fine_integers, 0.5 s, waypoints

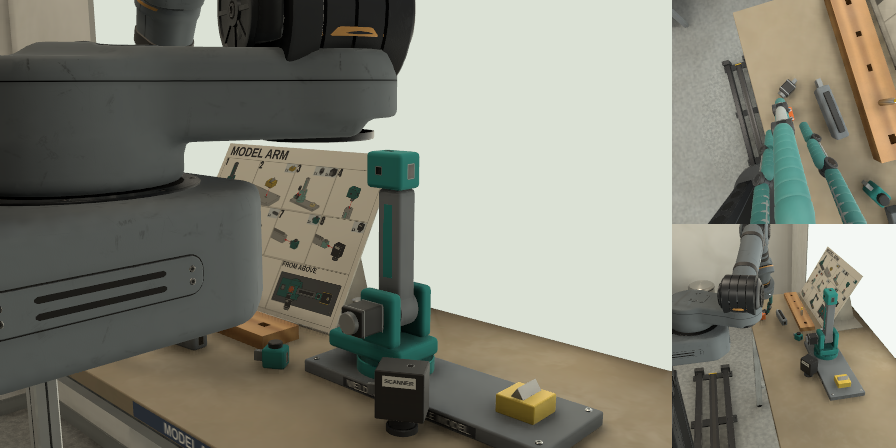R 330 483 78, 2 49 -87, 89 39 24, 52. Base. Camera -136 -424 373, 69 70 -19, 71 -71 -1
32969,48257,7826,-14761,-24041,-6480,5200,0,0,0

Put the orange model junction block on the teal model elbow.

33335,50689,3603,-14741,-23970,-6711,5200,2,13,1
